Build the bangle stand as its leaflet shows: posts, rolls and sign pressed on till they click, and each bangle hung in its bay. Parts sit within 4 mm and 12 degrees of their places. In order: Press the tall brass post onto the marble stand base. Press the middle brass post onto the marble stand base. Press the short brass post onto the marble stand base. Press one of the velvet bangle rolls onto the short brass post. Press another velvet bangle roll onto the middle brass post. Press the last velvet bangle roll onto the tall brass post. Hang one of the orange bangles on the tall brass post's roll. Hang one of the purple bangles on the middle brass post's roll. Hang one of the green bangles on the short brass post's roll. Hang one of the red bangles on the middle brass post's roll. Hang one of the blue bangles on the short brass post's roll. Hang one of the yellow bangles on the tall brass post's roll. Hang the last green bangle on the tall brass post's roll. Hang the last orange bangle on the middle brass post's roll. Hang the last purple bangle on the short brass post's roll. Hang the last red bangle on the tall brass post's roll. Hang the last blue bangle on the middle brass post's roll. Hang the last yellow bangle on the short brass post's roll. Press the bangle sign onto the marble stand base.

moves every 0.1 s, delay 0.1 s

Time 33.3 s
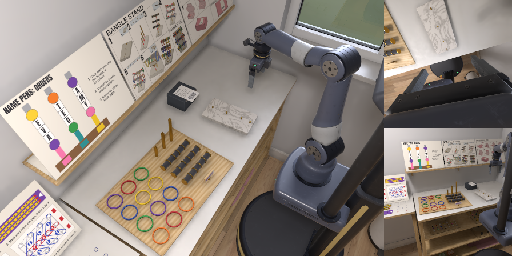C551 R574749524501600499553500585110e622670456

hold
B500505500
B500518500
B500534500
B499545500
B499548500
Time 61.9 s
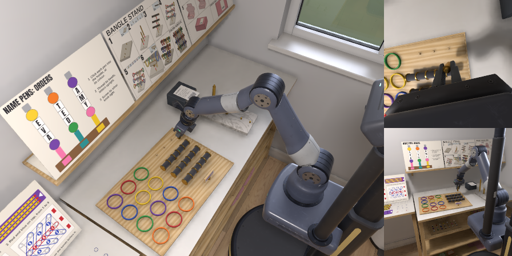C551 R492798485471594517550500586015e568689445

R555500531500513502500
R556502531500513502500
R555504531499513501500
R555505530499513500500
R556504529499512499500
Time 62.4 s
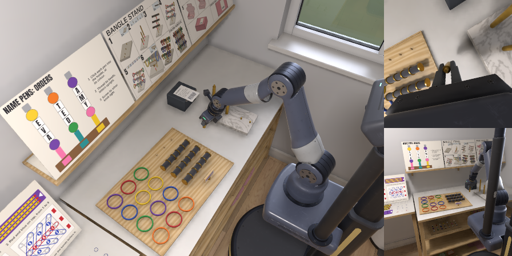C551 R521799502473594522569503572015e582682450

R557504529499511498500
R556504529500510497500
R551504526500509497500
R546504523500508497500
R533506516500506497500
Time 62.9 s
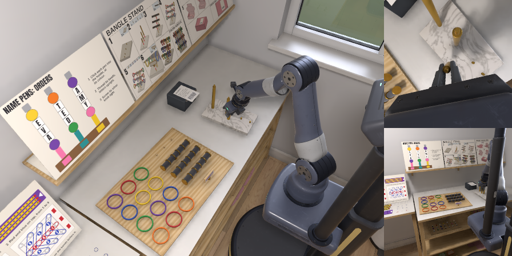C551 R551801518480595526582502557015e593681457

R520507509
R510505504500501499500
hold
hold
hold
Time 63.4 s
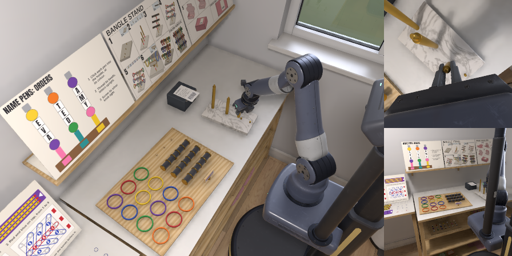C551 R561804523484595527585500552015e596682460

hold
hold
hold
R499500499
hold
hold
R501500500
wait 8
R505500500
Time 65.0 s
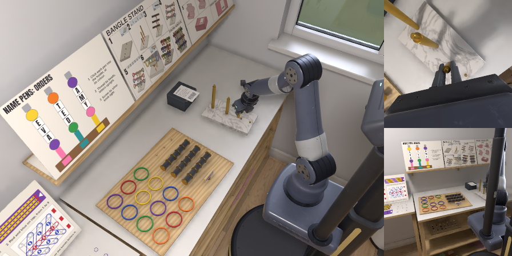C551 R561804523484595527585500552015e596682460

R510502501
R511504502
R508506502
R504506502
R501506502
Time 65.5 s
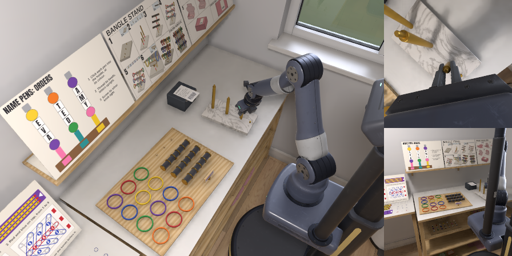C551 R565806523484595526585500552015e597682462

R500506501
R500508501
hold
hold
R501503500
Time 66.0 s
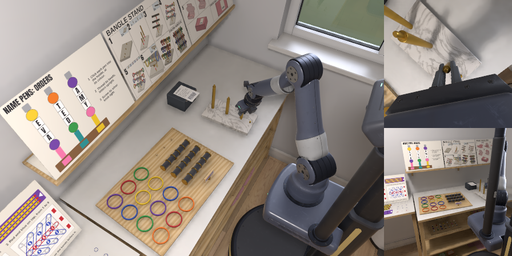C551 R565806524484595527585500552015e597683463

R501498500
R501497499
R501498498
R500500498
R500502499
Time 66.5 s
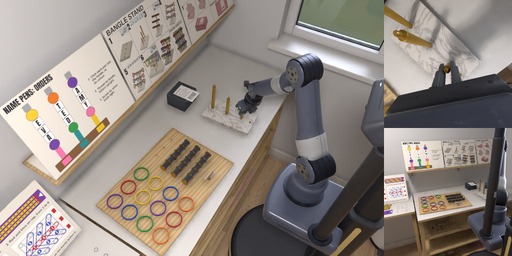C551 R565806523484595526585500552015e598682462

R500506500
R501507500
R501505500
hold
R500500499
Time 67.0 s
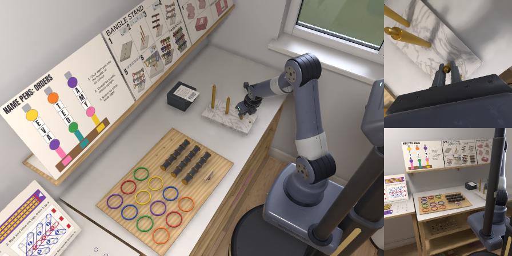C551 R565808523484595526585500552015e597683463

hold
hold
R501503500
R501507500
R501510500
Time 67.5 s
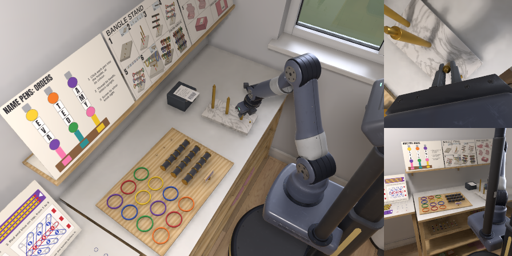C551 R565809523484595527585500552015e597684464

R500513500
R500513500
R500512500
R500506500
R500500500
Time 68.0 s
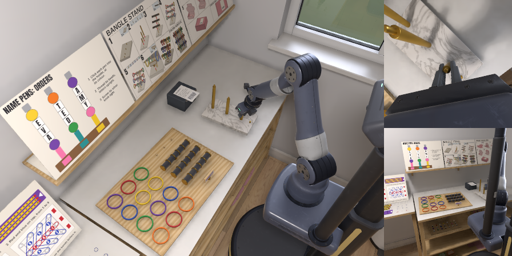C551 R565809523483595528585500552015e596684464

R500498500
hold
R500498500
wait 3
R500497500
hold
hold
R500497500500500500512
hold
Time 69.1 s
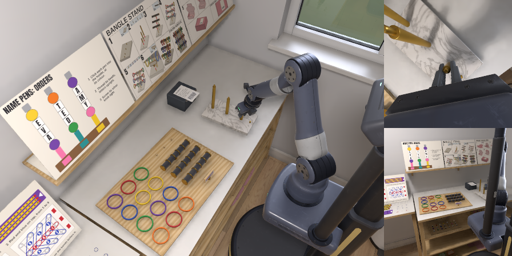C551 R565809523484595527585500552015e597684464

hold
hold
R503498495499500500504
R507495488
R507493481500502500505
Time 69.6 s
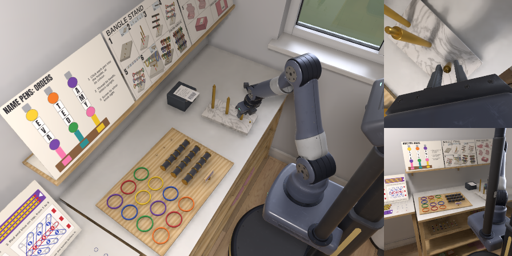C551 R565808523484595526585500552031e597683463

R503493475499504500500
R495494471498507500503
R484496470496511500500
R474498467495515500503
R466498461494519500500
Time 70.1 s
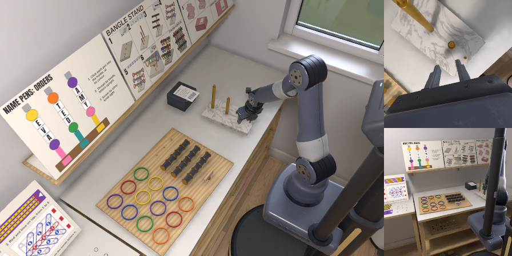C551 R562805508487596525592502540042e595678452

R462498456493522501500
R461498455493522501500
R460498454493523501500
R460498453493523501500
R461498453493522501503
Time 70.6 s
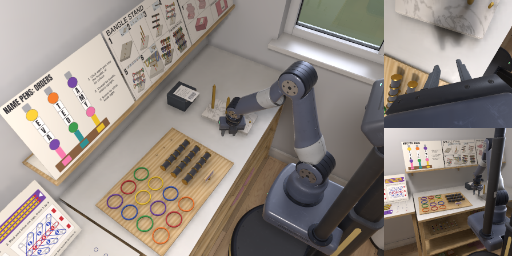C551 R544804486495598518600504504042e586678444

R460497453492523501500
R460497454492523501500
R459498453492523501500
R461498456493521501500
R466498461494518501500
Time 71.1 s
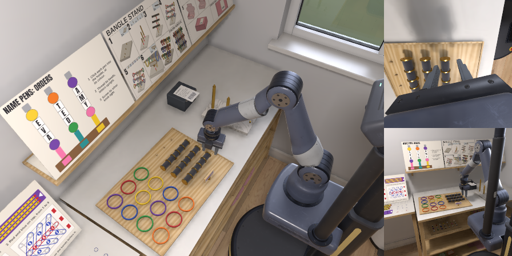C551 R522803461500600507592503462045e575681436

R475501471495514501500
R485507483496509501500
R493508493
R498504498499501501500
hold
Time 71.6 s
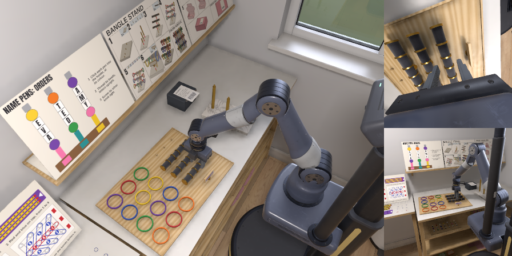C551 R510805448501600500582500443045e568685432

R501500500
hold
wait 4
R502499501
hold
hold
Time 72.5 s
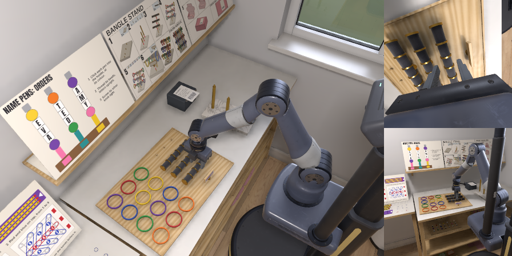C551 R510805448500600500582500442045e568685432

hold
R500510501
R500520501500501500500
R500523501
R501520500
R501512500
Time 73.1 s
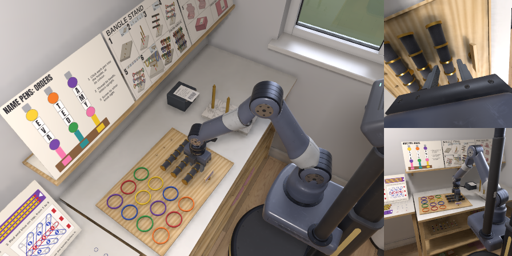C551 R510813448500600500581500442045e564688434

hold
hold
R501499500500500500460
R501499500500500500460
R501499501500500500460
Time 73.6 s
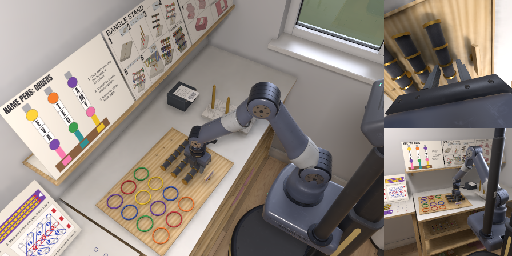C551 R510815448500600500581500442037e562690434

hold
hold
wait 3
R501490500
R502480501
R506471507
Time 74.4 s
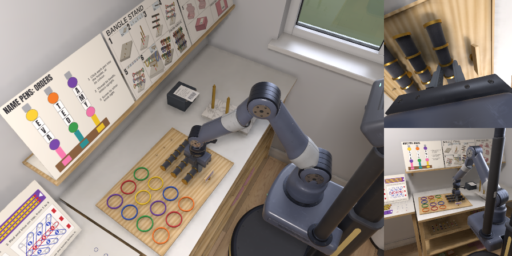C551 R510814448500600500581500442025e563689434

R512468515500499500500
R522473528
R531479540501499499500
R536482546501499499500
R538483548
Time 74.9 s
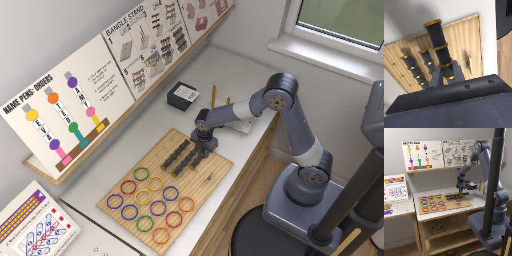C551 R519800460500600500582500443025e575681436

R538484550500498499500
R538484550500497499500
R538487549499497500500
R541491549498496500500
R542495548498496500500
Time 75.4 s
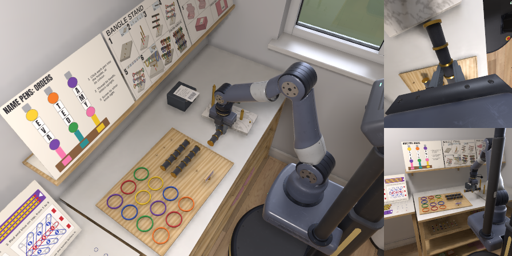C551 R539791486500600499584499446025e588678445

R544497547500497500500
R545498546501498500500
R544497545502498500500
R540498542
R533499535502499499500
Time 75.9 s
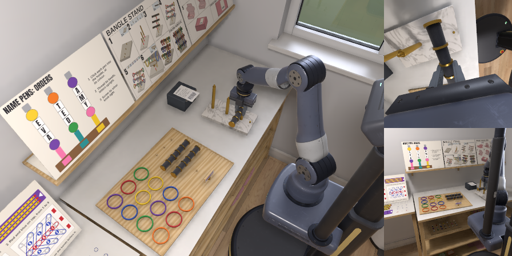C551 R562789511499600498587499451025e597679455

R520503524502499499500
R509505514
R502504506
R500501502
hold
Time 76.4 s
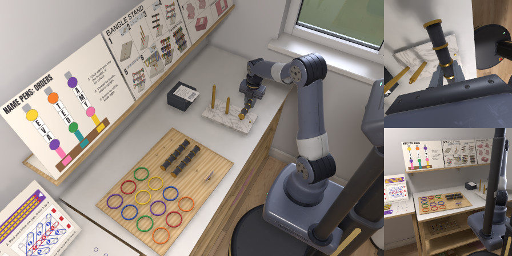C551 R572791523500600499588500452025e600681461

hold
R500500499
hold
hold
hold
hold
hold
hold
R500499499
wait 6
R493501499
R486502499
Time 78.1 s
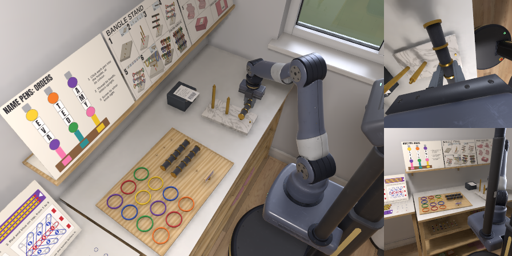C551 R571791523500600500588500452025e600681461

R485504500
R489506500
R494507500
R499506501
R501505501
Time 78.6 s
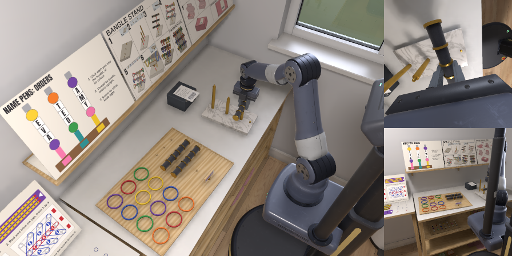C551 R565794523500600500588500452025e596683463

R501504500
hold
hold
hold
R500503499
R500507500
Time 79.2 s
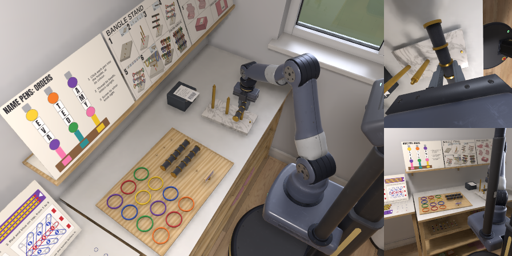C551 R566796523500600500588500452025e596684464

R500509500
R500511500
R500512500
R500510500500499500500
R501503500
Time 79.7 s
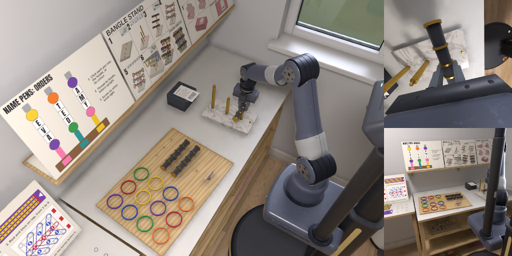C551 R565797523500600500588500452025e595684465

R501497499
R500496499
hold
hold
R501496500500500500512
hold
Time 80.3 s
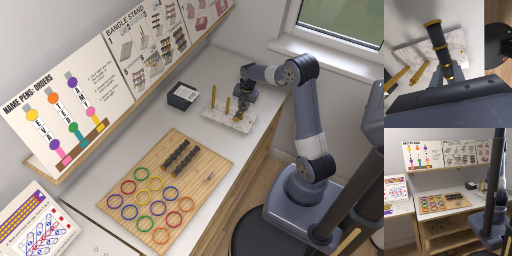C551 R565797523500600500588500452025e596684464

hold
hold
R500495499499500500505
R499486498
R496479495500500500503
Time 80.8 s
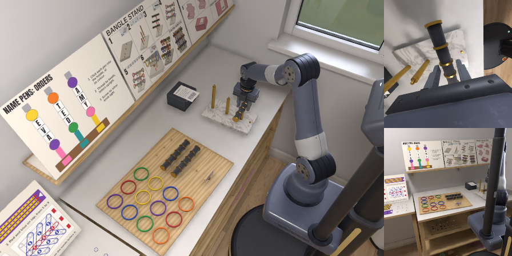C551 R565795523500600500588500452042e596684464

R491478490501501500500
R483481482501503499500
R474488473500505499500
R465493465500505500500
R459496460501505500500
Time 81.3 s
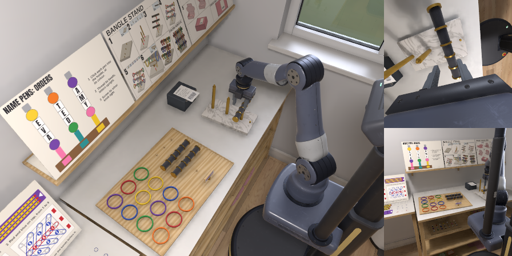C551 R558785516501600501586500448045e595680456

R456500458501504500500
R454504458501503501500
R454510459501501502500
R455516459501499502500
R456519459500499502500
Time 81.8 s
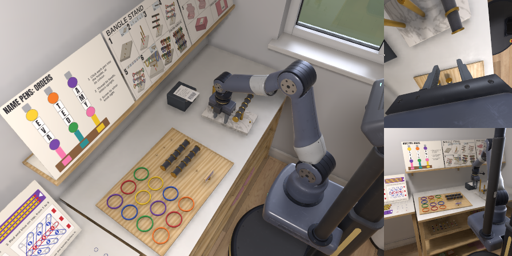C551 R534787494500600504582502443045e586679446

R457519458
R458518458498500501500
R459517456
R462517457498501500500
R465515460497501500500
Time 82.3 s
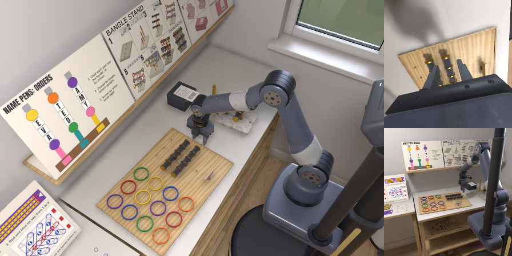C551 R510797471499600503583502444045e571685441

R474514469
R485514481
R493510492499501500500
R499505498
R501501500
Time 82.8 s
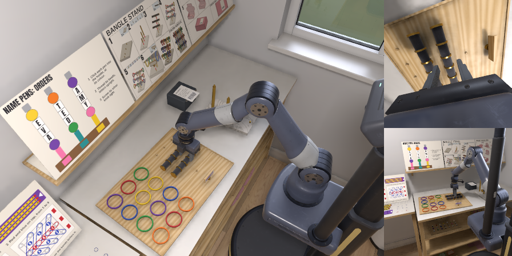C551 R498805456501600500582500442045e561692437

hold
hold
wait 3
R502499501
hold
hold
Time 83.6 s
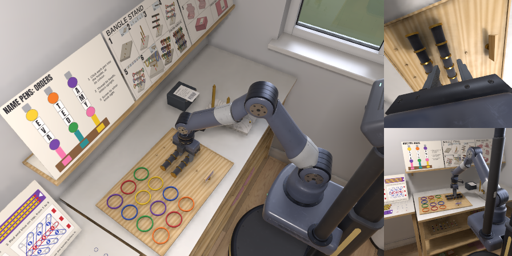C551 R498805457500600500581500442045e560692437

hold
R500509501
R500520501
R500524501
R501520500
R501512500
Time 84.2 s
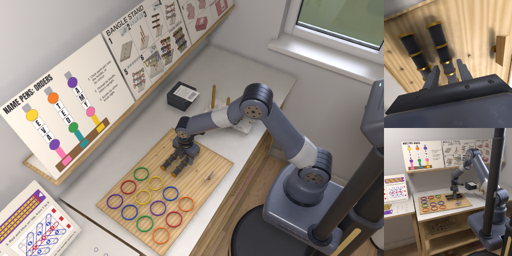C551 R498813457501600500581499442045e557695438

hold
hold
R501499500500500501460
R501499500500500501460
R501499500500500500460
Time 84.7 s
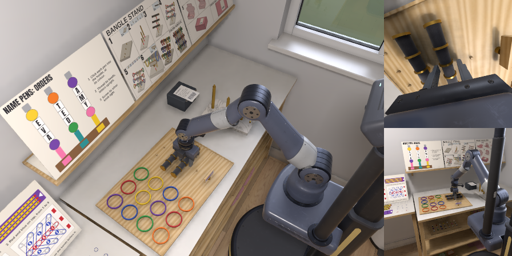C551 R498815457500600500581500442039e556697439

R501499500500500500465
hold
hold
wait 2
R501490500
R502479501
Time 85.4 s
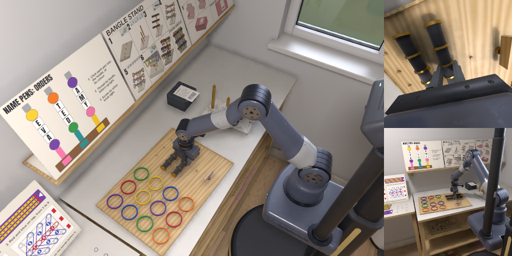C551 R498815457500600500581500442025e556697439

R506470507
R512465516499499499500
R521467529498498499500
R528472540498497499500
R533475546498497499500
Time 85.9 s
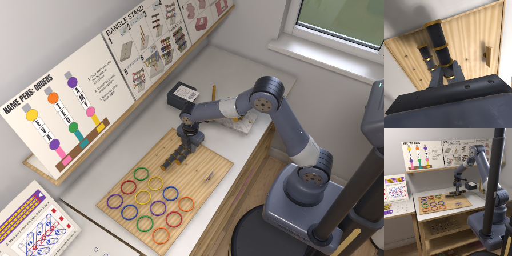C551 R504799466501600498583498444025e565689440

R533476547498498500500
R534476548499498500500
R535476549500498499500
R537478548501500499500
R538481547502501499500
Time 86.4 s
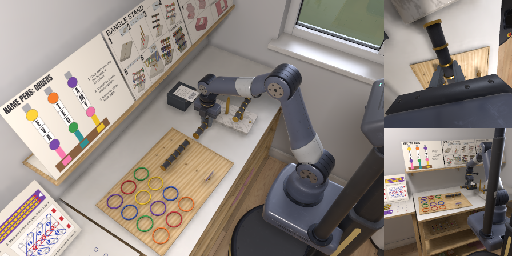C551 R522786492501600495585497447025e578684449

R539485548502500499500
R541488549502499500500
R542490549502498501500
R541491547502497501500
R536493541502496500500
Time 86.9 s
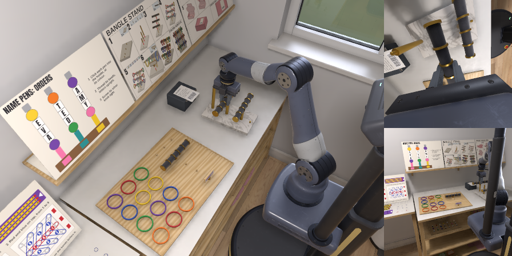C551 R544779518500600498586499448025e588683457

R529495534502497500500
R518500524501498500500
R508504514
R501504506
R499501502501500500500
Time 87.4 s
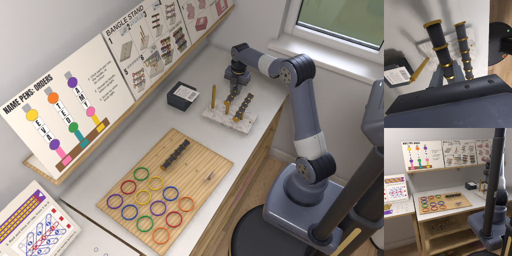C551 R555779533500600499588500452025e593685465

hold
hold
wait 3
R500500498
hold
hold
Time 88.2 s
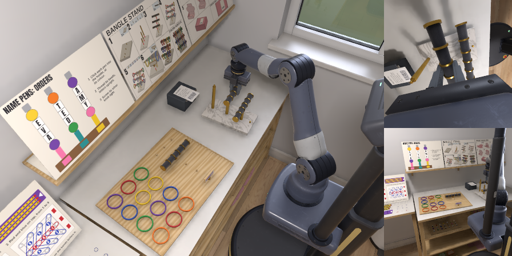C551 R554779532500600500588500452025e593686465

hold
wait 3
R493501499
R486503499500499500500
R485505500
R489506500
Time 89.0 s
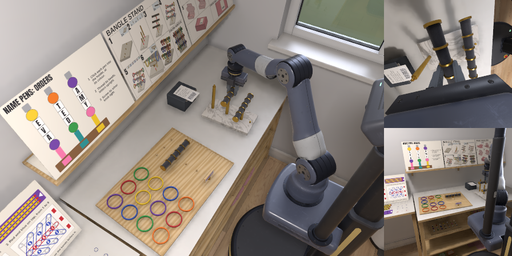C551 R550780532500600500588500453025e591687466

R495506501
R500506501
R502505501
R501504499
hold
